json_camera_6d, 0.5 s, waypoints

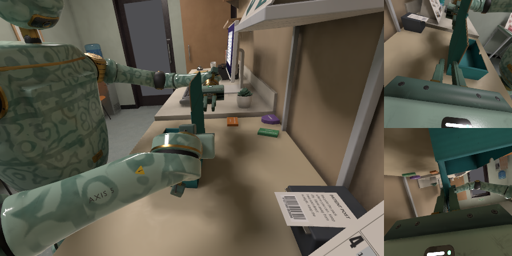R 8 29 493, 15 -9 98, -99 3 16, 7. L 65 -77 710, -12 71 -69, -98 1 19, 19. Base. Camera 364, -9 -90 -42
{"right": {"position": [0.008, 0.029, 0.493], "rotation": [0.043, 0.996, 0.082, -0.987, 0.029, 0.158], "gripper": 0.007}, "left": {"position": [0.065, -0.077, 0.710], "rotation": [-0.141, -0.703, -0.697, -0.982, 0.012, 0.187], "gripper": 0.019}, "base": [0.000, 0.000, 0.000]}

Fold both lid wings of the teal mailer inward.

{"right": {"position": [0.007, 0.030, 0.493], "rotation": [0.044, 0.996, 0.080, -0.987, 0.031, 0.159], "gripper": 0.005}, "left": {"position": [0.029, -0.057, 0.676], "rotation": [-0.147, -0.705, -0.694, -0.982, 0.018, 0.190], "gripper": 0.065}, "base": [0.000, 0.000, 0.000]}
